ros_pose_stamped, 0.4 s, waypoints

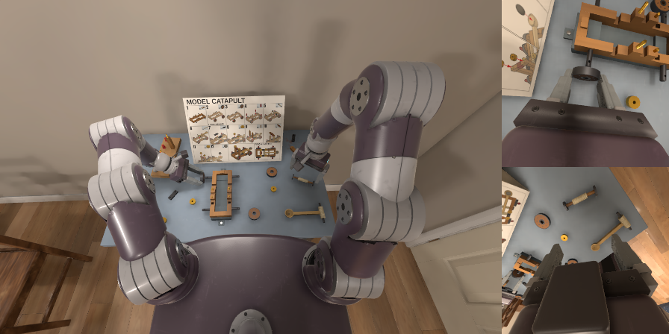R 397 -201 172, -1 1 -100, -57 -82 0, 94. L 453 230 30, 3 -66 -75, -100 -5 0, 47. Base. Head 0 57. Camera 13 1 807, 54 0 -84, 0 -100 0
right_pose: {position: {x: 0.3966, y: -0.2006, z: 0.1716}, orientation: {x: -0.955, y: 0.298, z: 0.004, w: 0.003}}
right_gripper: {position: 0.0940}
left_pose: {position: {x: 0.4534, y: 0.2297, z: 0.0296}, orientation: {x: 0.677, y: -0.644, z: 0.258, w: 0.245}}
left_gripper: {position: 0.0474}
base: {forward: 0.0000, left: 0.0000, turn_left: 0.000}
head: {pan: 0.000, tilt: 1.001}

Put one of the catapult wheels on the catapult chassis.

right_pose: {position: {x: 0.3963, y: -0.2006, z: 0.1719}, orientation: {x: -0.955, y: 0.298, z: 0.004, w: 0.003}}
left_pose: {position: {x: 0.4529, y: 0.2209, z: 0.0306}, orientation: {x: 0.675, y: -0.643, z: 0.264, w: 0.249}}
left_gripper: {position: 0.0379}
